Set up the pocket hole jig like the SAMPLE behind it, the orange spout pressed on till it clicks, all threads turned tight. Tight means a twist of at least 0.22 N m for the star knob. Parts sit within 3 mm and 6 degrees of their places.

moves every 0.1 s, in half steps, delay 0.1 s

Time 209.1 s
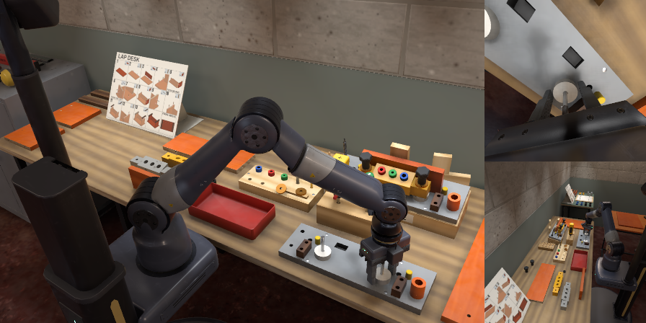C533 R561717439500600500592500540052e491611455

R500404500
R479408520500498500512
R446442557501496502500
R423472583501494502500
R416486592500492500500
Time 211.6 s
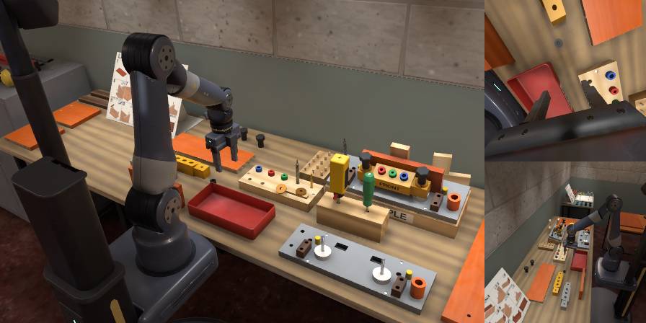C533 R463698551500600499565501576064e435584495

R418514595501492502500
R422520589501494502500
R438524572501494502500
R458528550
R478524527503498501500
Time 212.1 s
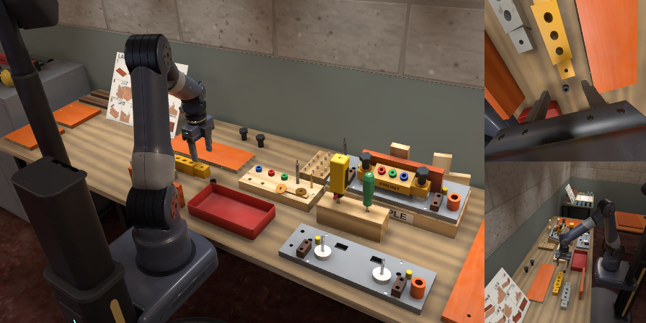C533 R443703574500600499560501580064e431590511

R492512511
hold
hold
hold
hold
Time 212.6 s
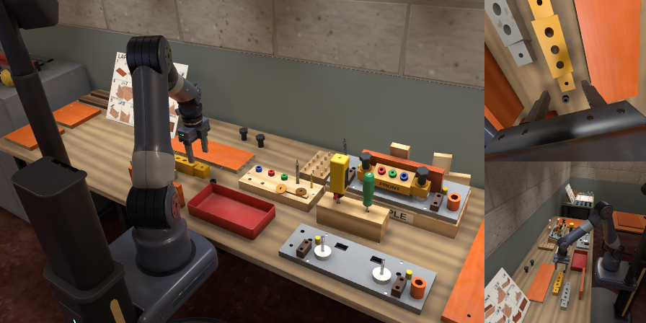C533 R441706576500600500559500581064e431591513

hold
R503498496
R504498496
hold
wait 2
B500504500
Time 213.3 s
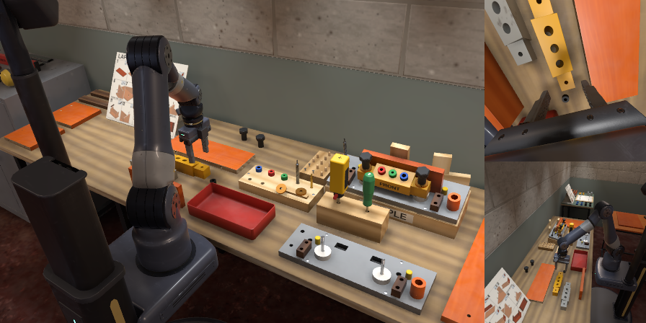C533 R442705576500600500559500581064e431591512

B500515500
B500530500
B501540500
B501539500
R500500500 B501529500
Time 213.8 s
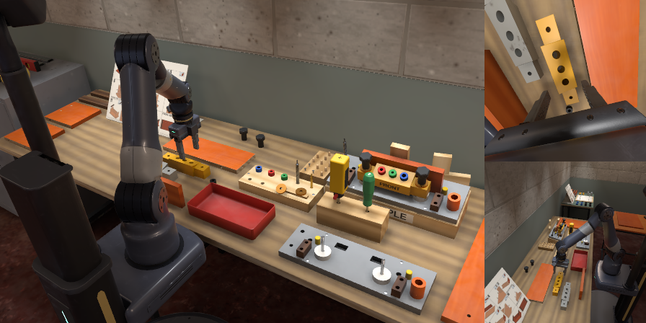C533 R429706585500600500559500581064e418591522

hold
hold
hold
hold
hold
